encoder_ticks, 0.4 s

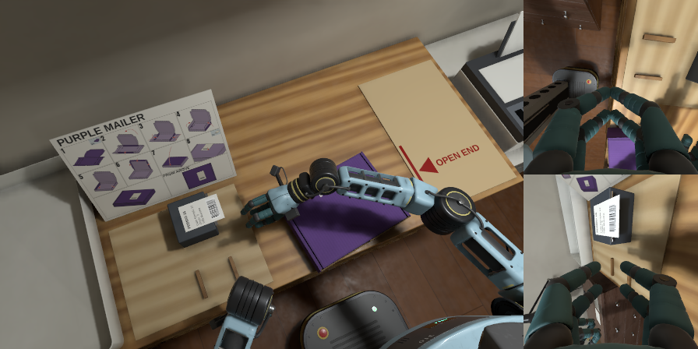R joints 87 -9 -77 51 -68 51 -39, 521 261 147, 1 83 -56, -1 -56 -83, 25, tips 19 -21 131, 19 20 131, -19 21 131, -19 -20 131. L joints 118 88 -87 128 -70 113 50, 325 339 160, 0 1 -100, 99 11 0, 0, tips 19 5 131, 19 -7 131, -19 -7 131, -19 6 131. Torso joints 547. Base. Camera 292 326 1030, 35 -14 -93, -38 -92 0
3041,1950,1172,2633,1272,2630,1599,25,19,-21,131,19,20,131,-19,21,131,-19,-20,131,3386,3045,1052,3500,1248,3333,2616,0,19,5,131,19,-7,131,-19,-7,131,-19,6,131,547,0,0,2048

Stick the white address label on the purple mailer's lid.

3040,1943,1174,2619,1274,2632,1592,25,19,-21,131,19,21,131,-19,20,131,-19,-20,131,3384,3043,1050,3494,1244,3331,2612,0,19,2,129,19,-2,128,-19,-2,129,-19,2,129,547,41,18,2048
